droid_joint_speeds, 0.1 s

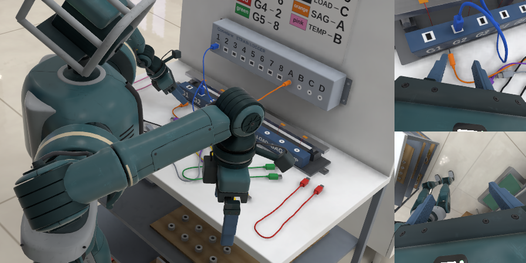R joints 7 123 20 109 -49 102 -153, 312 -366 412, 0 0 -100, 0 -100 0, 110. L joints 20 113 -82 103 -99 -13 21, 289 615 53, 64 11 -76, 17 -99 -1, 50. Torso joints 486. Base. Camera 171 -1109 1090, 9 82 -56, 100 -5 8

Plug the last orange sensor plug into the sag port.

[-0.01, 0.01, 0.01, -0.01, 0.01, 0.00, -0.01, 0.00, -0.54, 0.05, 0.39, 0.16, 2.04, -0.16, -1.53, 0.54, -0.004, 0.000, 0.000, 0.00]
